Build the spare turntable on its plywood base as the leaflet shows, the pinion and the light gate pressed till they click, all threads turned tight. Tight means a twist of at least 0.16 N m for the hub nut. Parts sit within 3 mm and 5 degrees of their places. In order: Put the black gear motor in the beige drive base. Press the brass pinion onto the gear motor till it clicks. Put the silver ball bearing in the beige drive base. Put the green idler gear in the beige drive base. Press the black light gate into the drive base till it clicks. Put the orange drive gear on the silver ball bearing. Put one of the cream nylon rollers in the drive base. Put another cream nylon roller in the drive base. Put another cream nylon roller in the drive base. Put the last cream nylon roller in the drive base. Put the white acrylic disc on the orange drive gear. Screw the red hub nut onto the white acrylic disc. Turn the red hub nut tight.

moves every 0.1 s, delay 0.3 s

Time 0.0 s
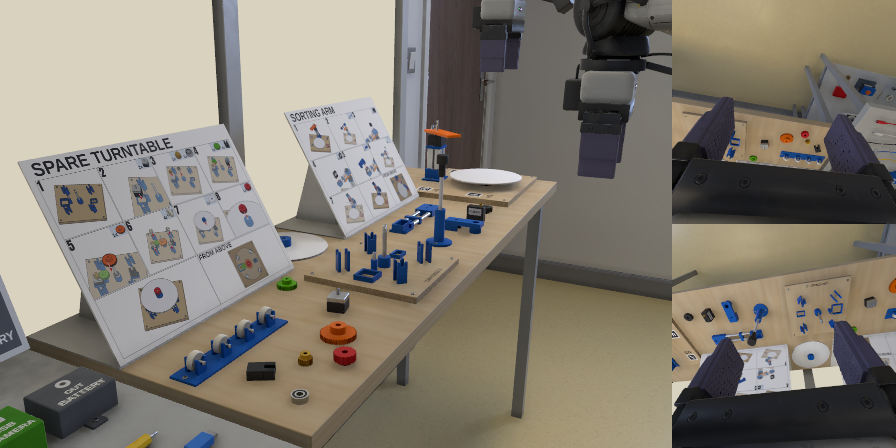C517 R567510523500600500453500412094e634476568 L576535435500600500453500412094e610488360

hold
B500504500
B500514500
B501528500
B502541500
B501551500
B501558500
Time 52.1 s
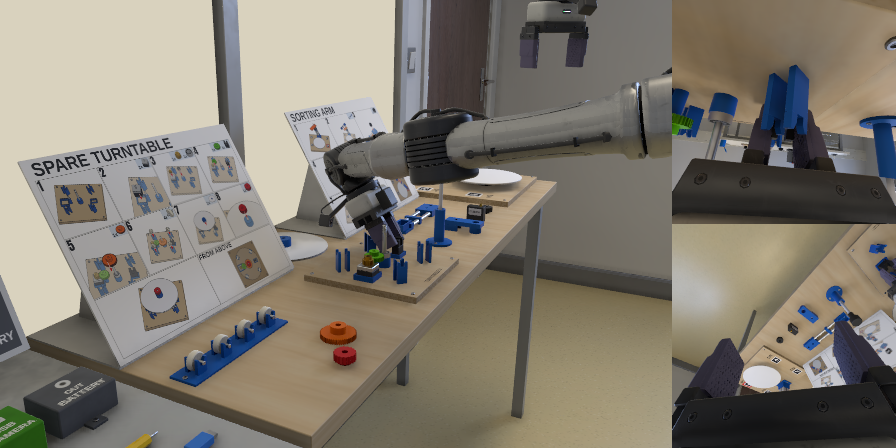C517 R599510550500600500406500465094e679476539 L525593536546585473550500587023e535535475

hold
L500500500500500500515
hold
hold
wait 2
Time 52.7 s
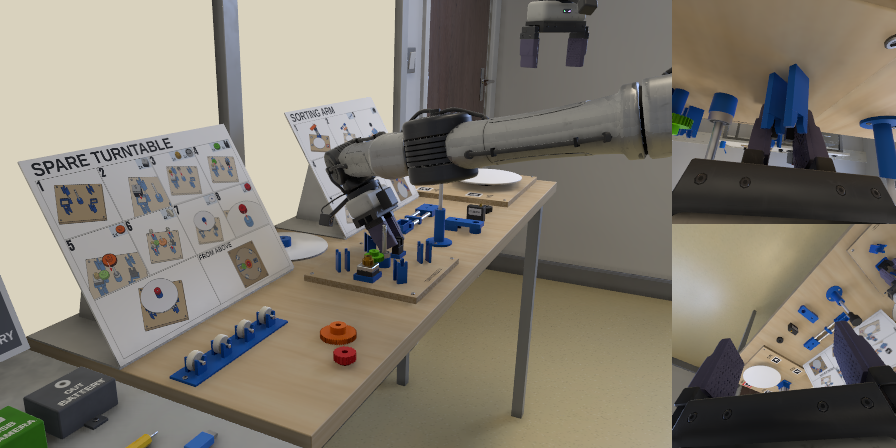C517 R599510550500600500406500465094e679476539 L525593536546585474550500587023e535535475

hold
L500491500
L500476500
L498461495501497501500
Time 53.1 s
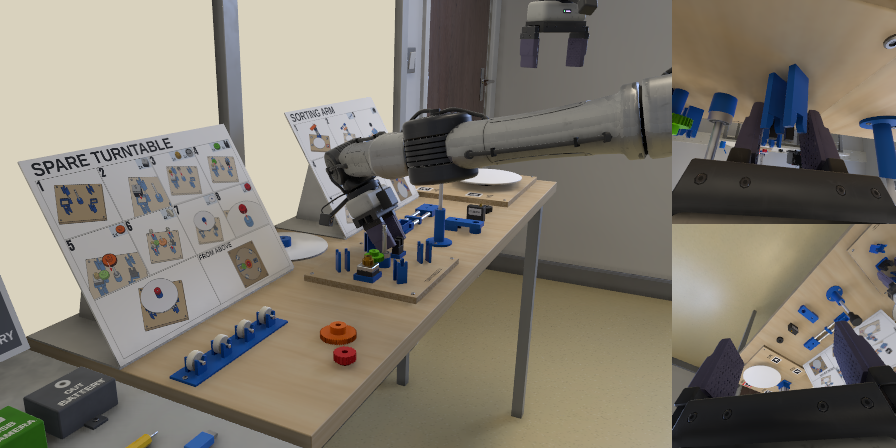C517 R599510550500600500406500465094e679476539 L525593536546585474550500587038e535535475

L496453488501493502500
L491457476502486504500e473477455
L488469463502479507500
L485483453502473509500
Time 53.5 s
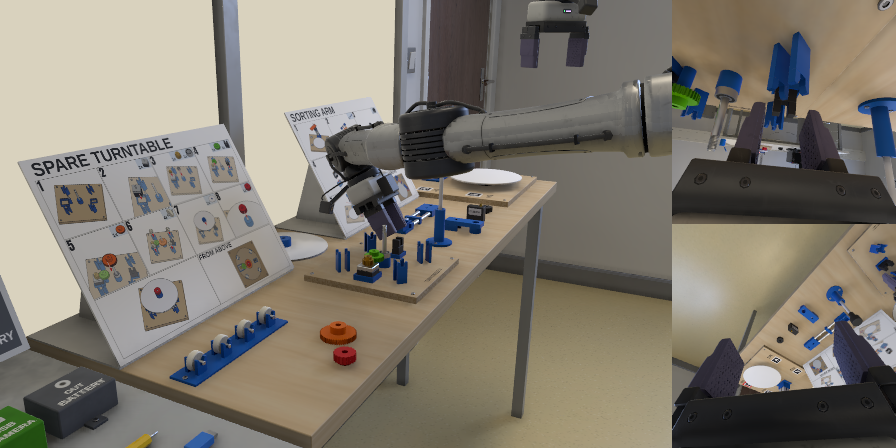C517 R599510550500600500406500465094e679476539 L525584535546585475549500587038e531531471

L484494448502471509500
L483500447501470510500
L483501448500470510500
L482501447498470510500
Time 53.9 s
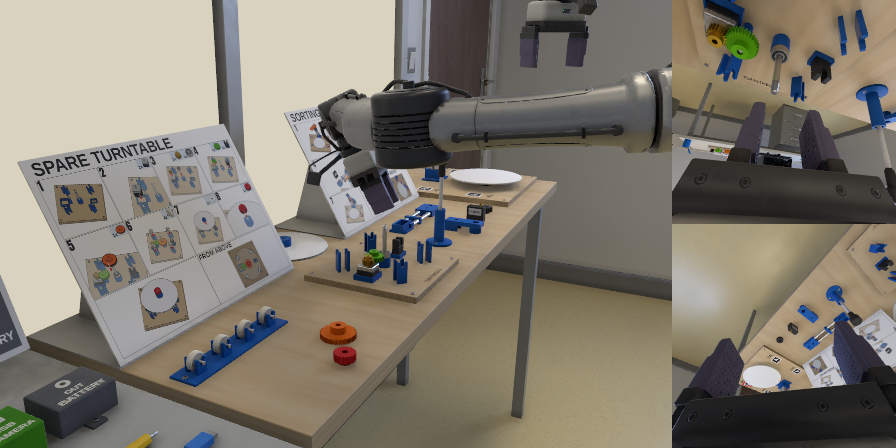C517 R599510550500600500406500465094e679476539 L520570522542590490522501598038e520524447

L482501447497470510500
L482501446496470510500
L482501446495470509500
L482502446494470508500
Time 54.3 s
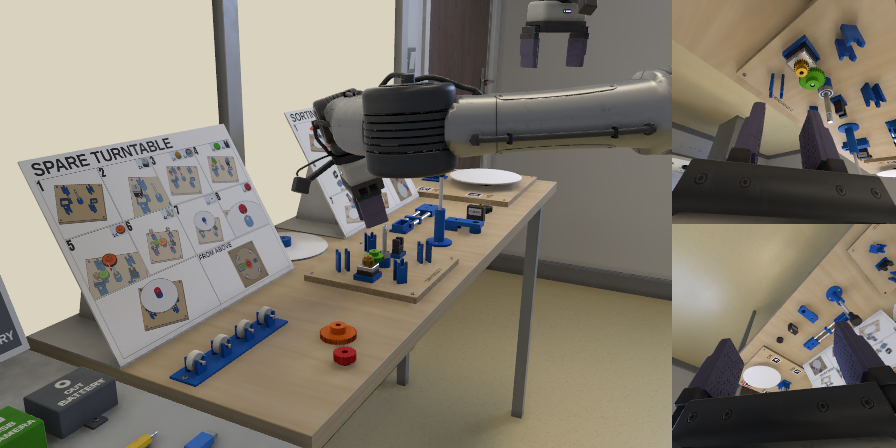C517 R599510550500600500406500465094e679476539 L512570499528596506478500598038e517520417

L483503447493471508500
L485511451493474507500
L487521458494477505500
L490531469495483503500e505500487
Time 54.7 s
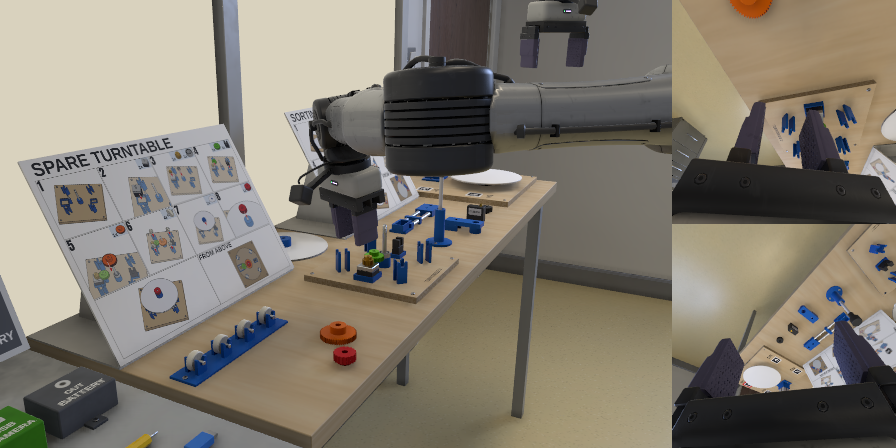C517 R599510550500600500406500465094e679476539 L504571476511599509438500578038e521515394

L494537481496490502500
L498537491498495501500
L499533497
L499523499
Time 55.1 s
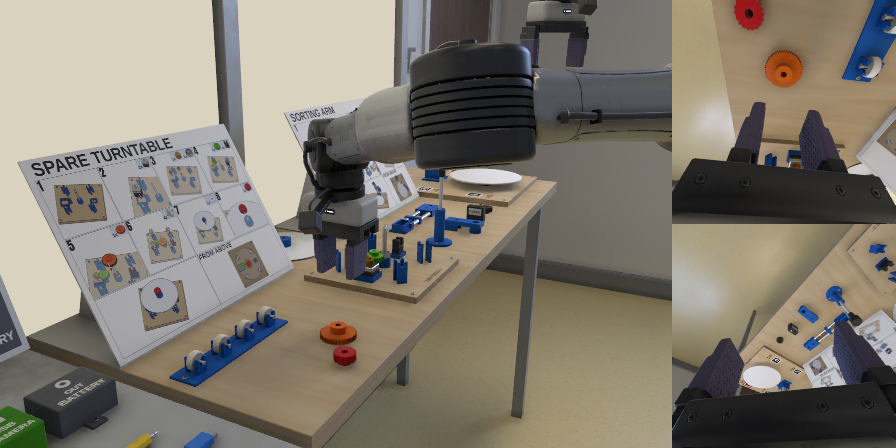C517 R599510550500600500406500465094e679476539 L498579458501600502415500553038e525512384

L500510500
L500502500
hold
hold
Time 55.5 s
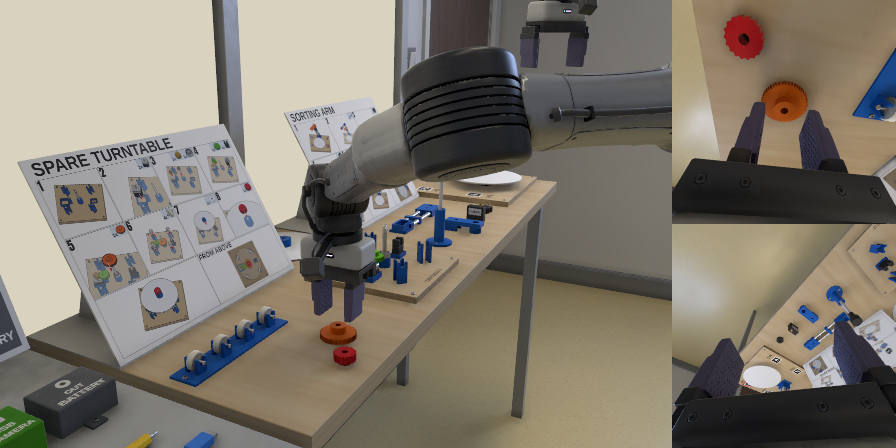C517 R599510550500600500406500465094e679476539 L497593456500600500413500549038e524513386

L500505501
L500511501
L500513501
L500510501
L500506500
